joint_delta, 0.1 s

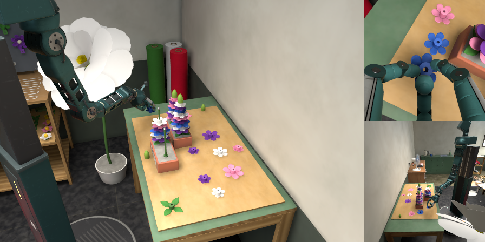R joints -12 10 78 29 -31 105, 595 96 863, 59 -16 -79, -50 -85 -20, 22, tips 0 -16 141, 18 10 157, 19 -11 99. Torso joints 773. Base. Camera -346 -1027 1731, 61 57 -55, 68 -74 -1

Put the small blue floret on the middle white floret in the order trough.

R509453676387302598485t500503499i495497498m500500500 B500500500
